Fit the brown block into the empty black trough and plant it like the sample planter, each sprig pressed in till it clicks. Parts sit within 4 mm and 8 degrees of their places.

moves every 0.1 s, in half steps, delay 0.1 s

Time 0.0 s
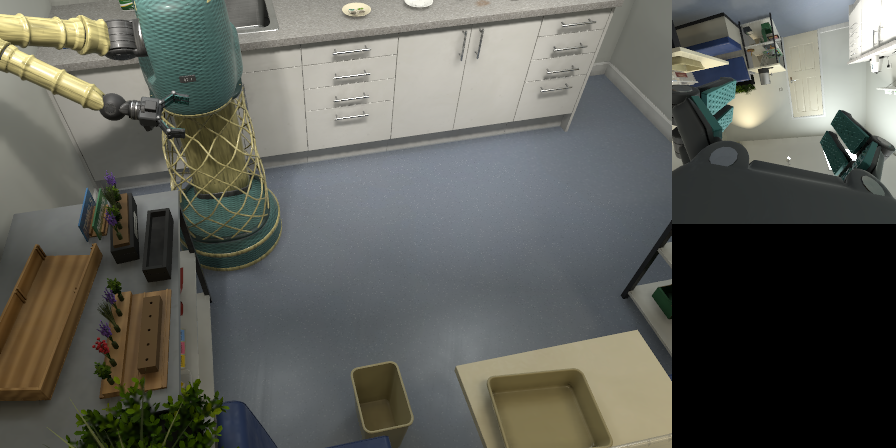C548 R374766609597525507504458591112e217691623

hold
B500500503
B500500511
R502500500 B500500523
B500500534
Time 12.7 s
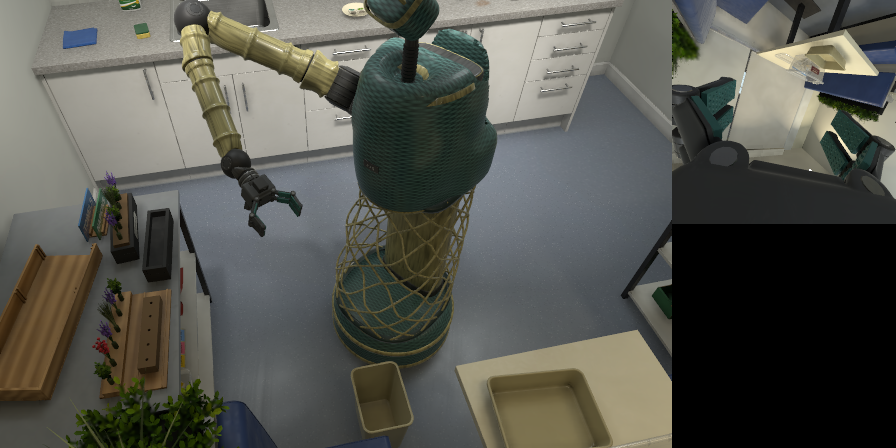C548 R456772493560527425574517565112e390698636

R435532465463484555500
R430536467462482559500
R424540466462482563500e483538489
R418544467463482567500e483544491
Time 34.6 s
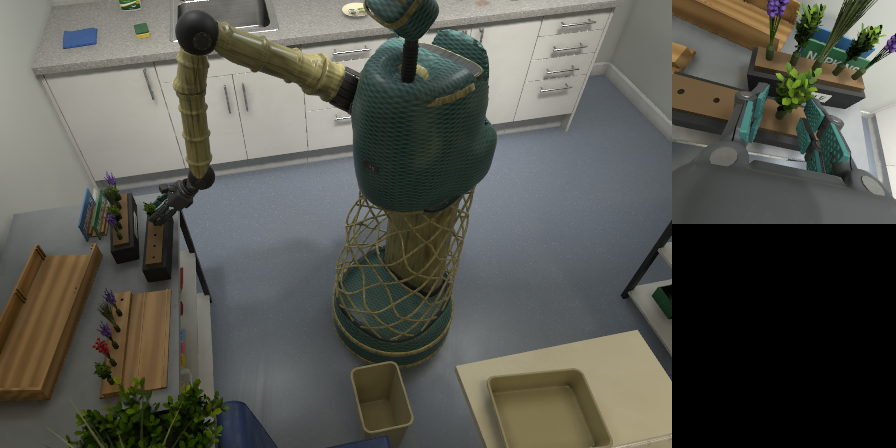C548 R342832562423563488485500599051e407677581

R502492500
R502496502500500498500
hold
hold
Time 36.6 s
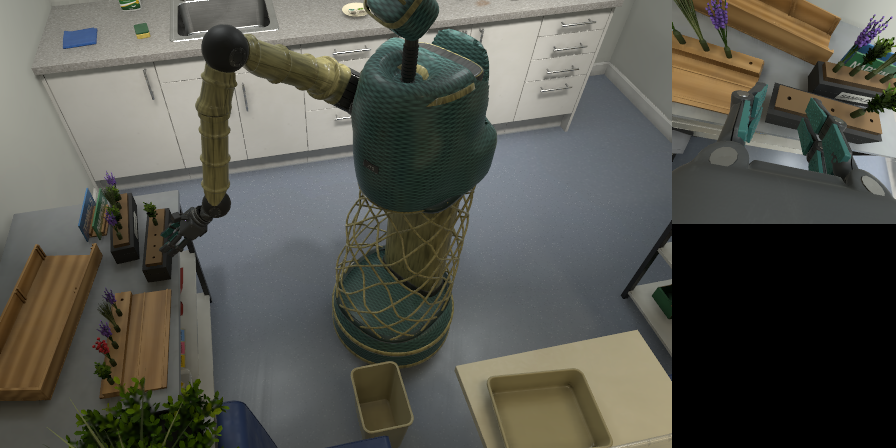C548 R363824518424564489485500599053e434672546

R505490393e559512435
R503494393e557520436
R501494393e557524436
R499496392e545528444
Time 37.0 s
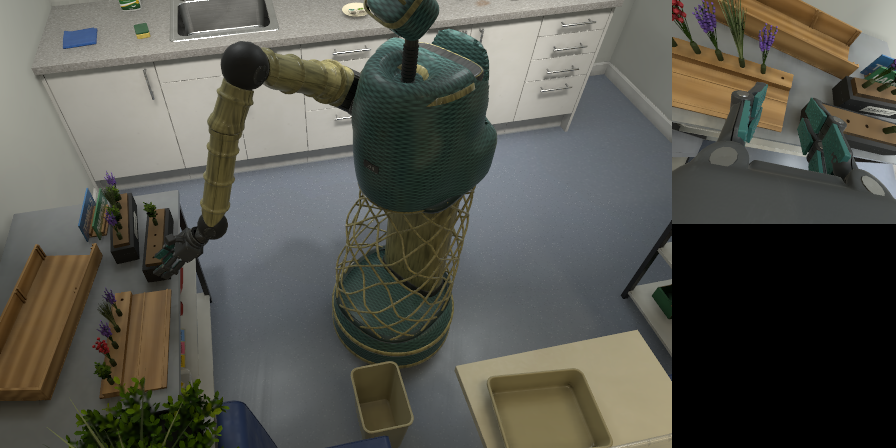C548 R363822494424564488485500599053e447676531

R497498392e511530469
R495502394e491534480
R490506395e471538491
R491510393e470548487
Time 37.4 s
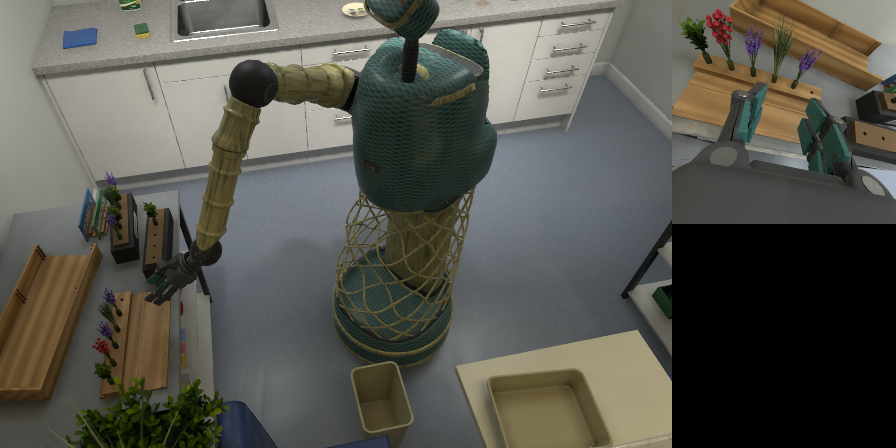C548 R361823470424564489485500599053e447684526

R489512395
R489518395
R484524396
R479530401
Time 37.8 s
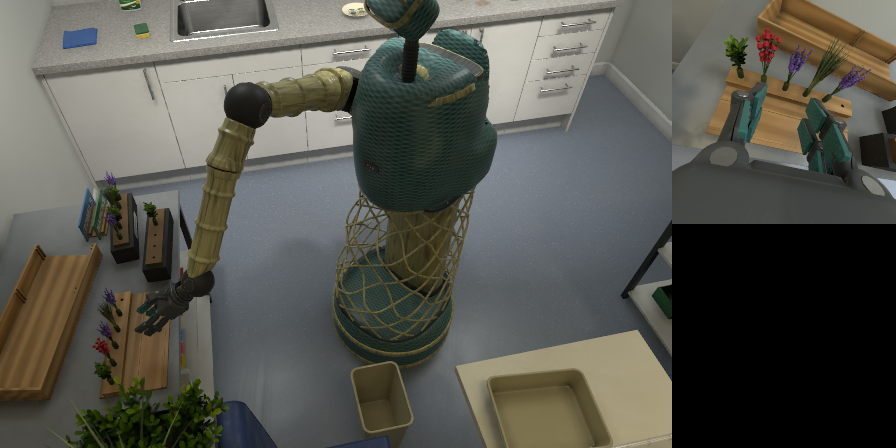C548 R359827446424564489485500599053e443698520

R479536405
R481538418
R484536435
R487526457
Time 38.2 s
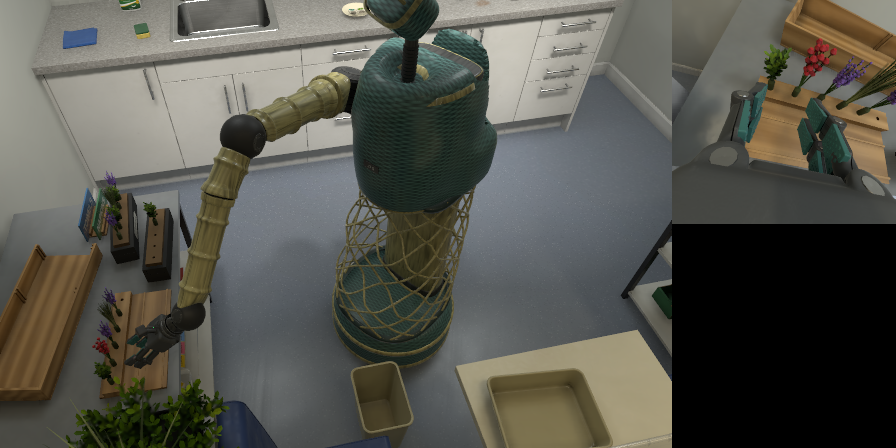C548 R354835428424565489485499599053e439718515

R490518476
R492510489
R495506493
R499502496
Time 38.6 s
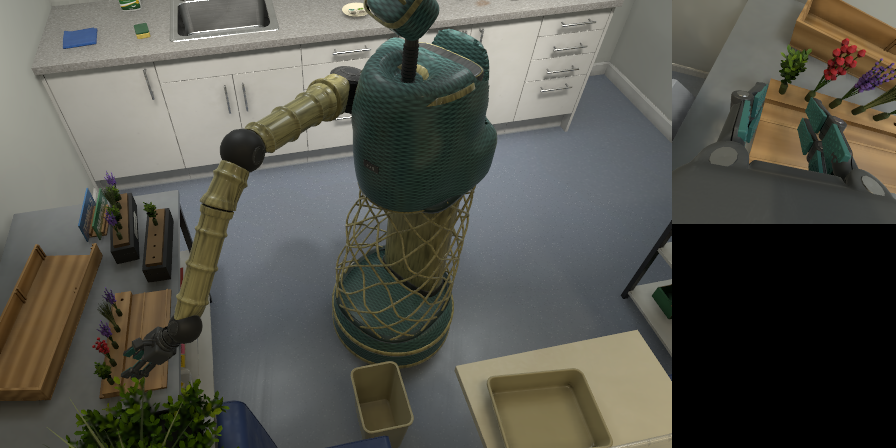C548 R353838424424564489485500599053e438724514

hold
hold
hold
hold
R482508499
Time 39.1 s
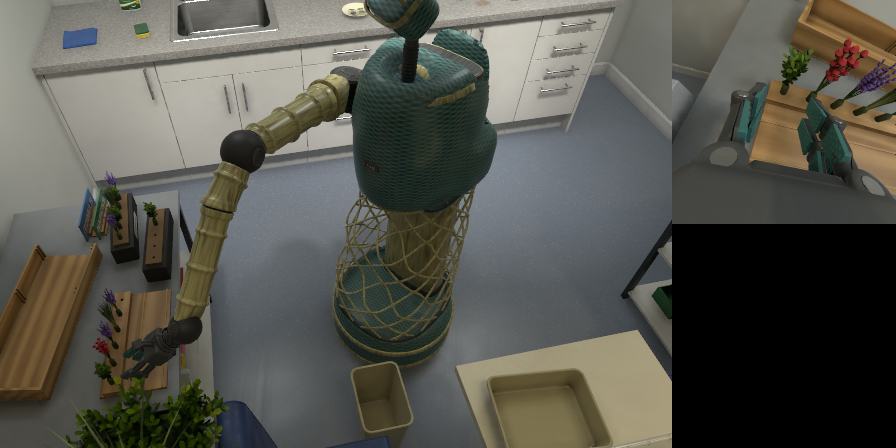C548 R353838424424564488485500599053e438724513

R462518496
R448524494
R443524491500498500500
R451518492
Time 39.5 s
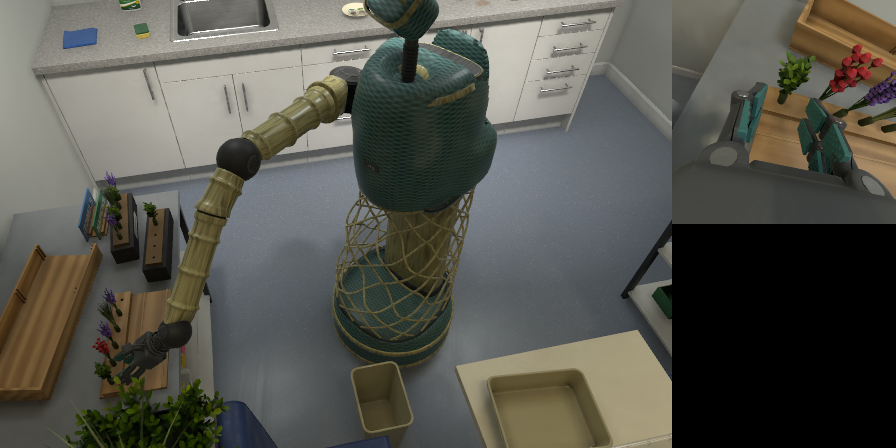C548 R342843423424564489485499599053e432735515

R462512494
R480504497
R494500499
R500498500
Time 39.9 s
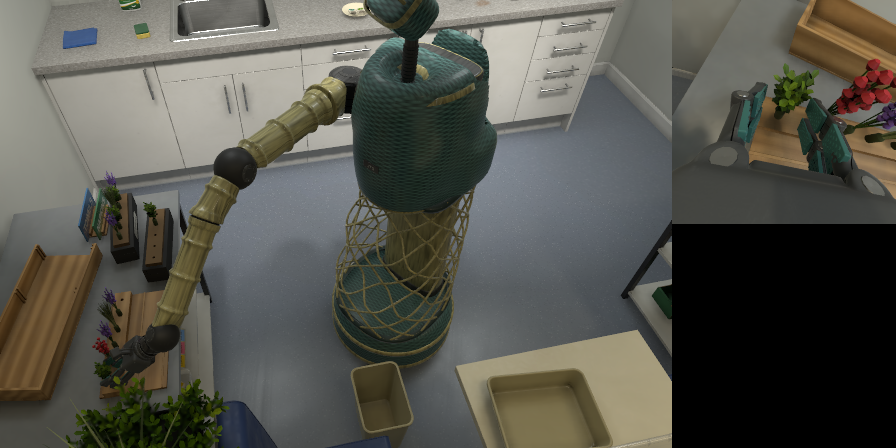C548 R337844422424564488484500599053e430741516

R500500502500500500479
hold
R500500500
hold
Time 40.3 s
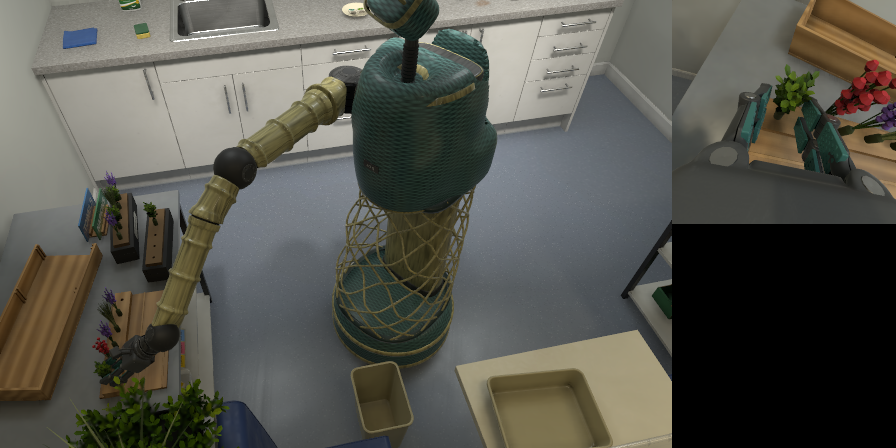C548 R337844422424564488484500599037e430741516

hold
hold
R502478498e507480497
R505456497
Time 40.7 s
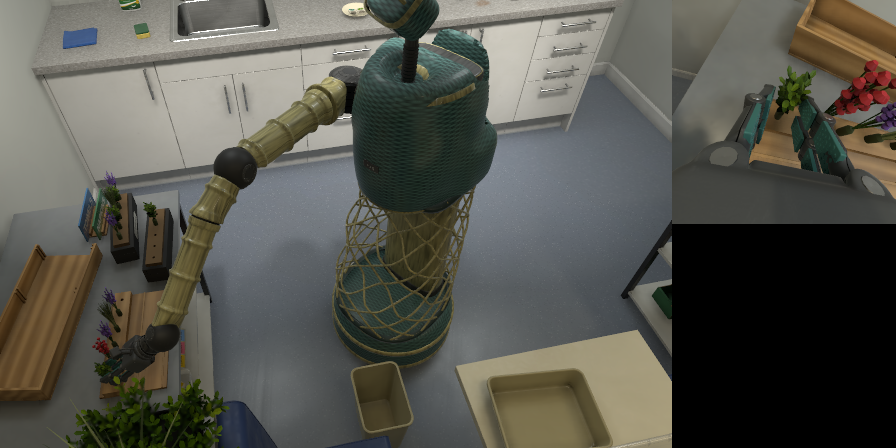C548 R337843422424564488484499599034e430739516

R515438496
R526436500
R531434511
R532438527
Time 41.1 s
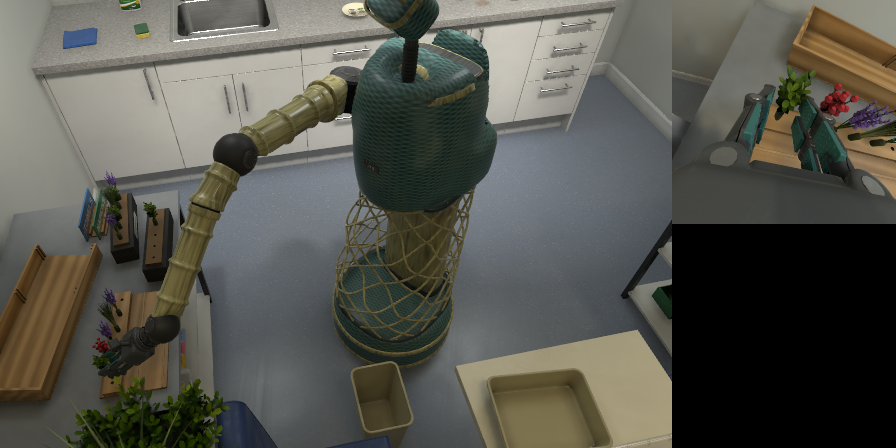C548 R342829423424564488484500599034e432724517

R531446549e520400517
R525454569
R519464586
R512476599
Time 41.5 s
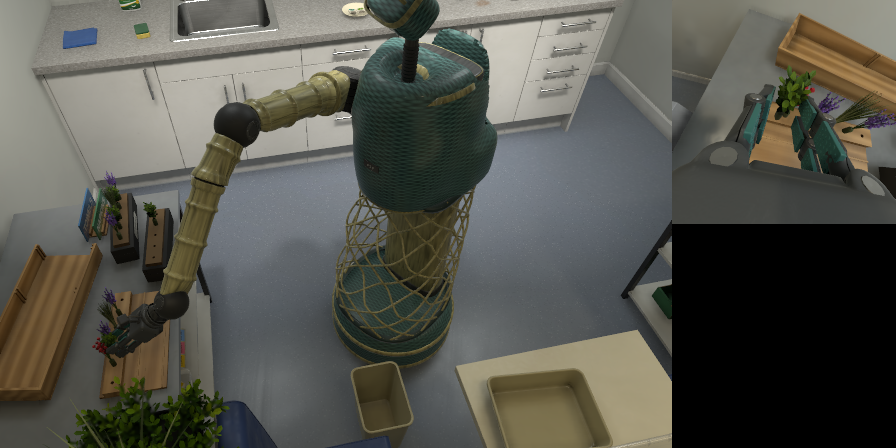C548 R347819437424564487484500599034e436702522

R508486605
R503492608e514436529
R501496608
R501500608
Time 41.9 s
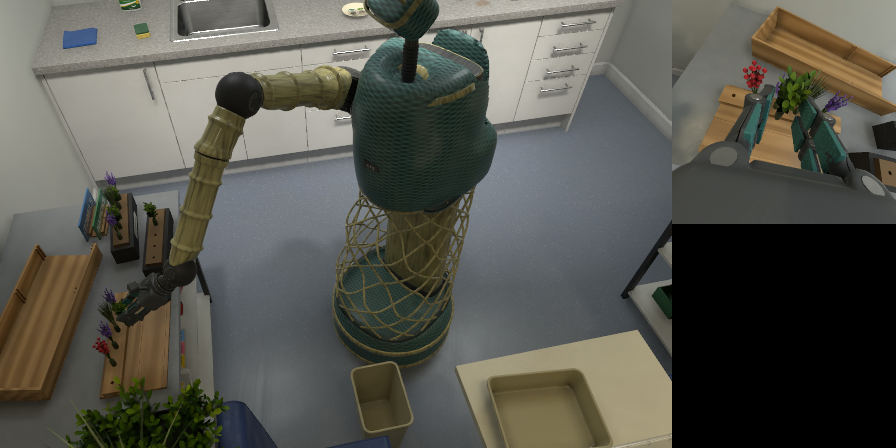C548 R349816460424564487483500599034e440687529

R497504609
R495506609
R495506607
R497506607
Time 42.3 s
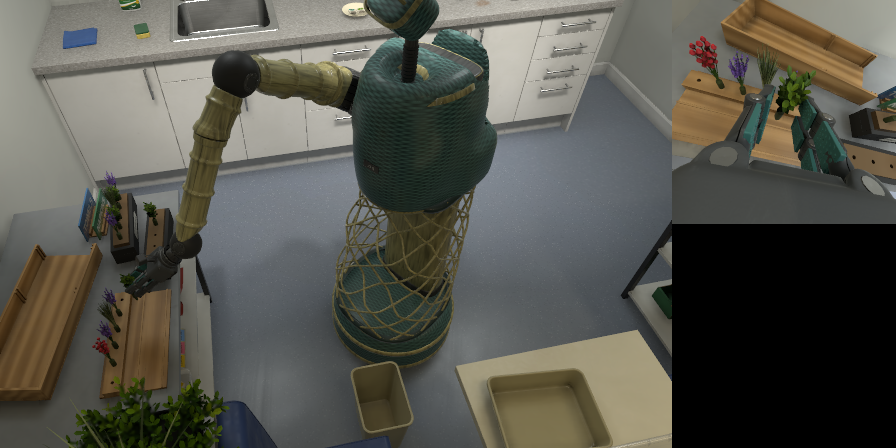C548 R349817483424564487484500599034e436679538

R495508607
R493510606
R493512604
R493512604
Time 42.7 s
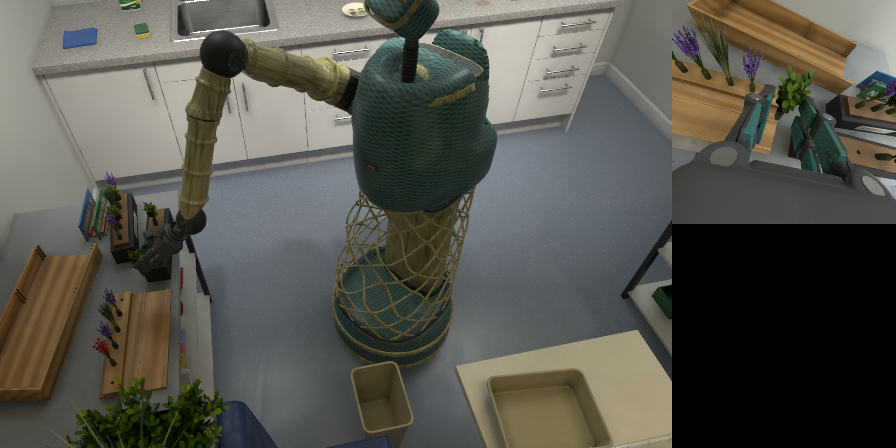C548 R348820507424564487484500599034e426674553

R495512605e447492579
R494514602
R494514590
R497512570
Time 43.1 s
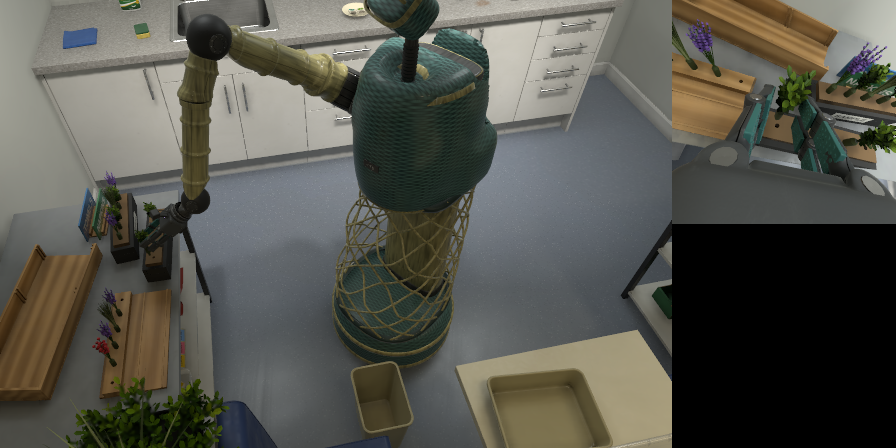C548 R346823529425564487484500599034e416673570

R498508548
R499506530
R499504520500502500500
R498502512
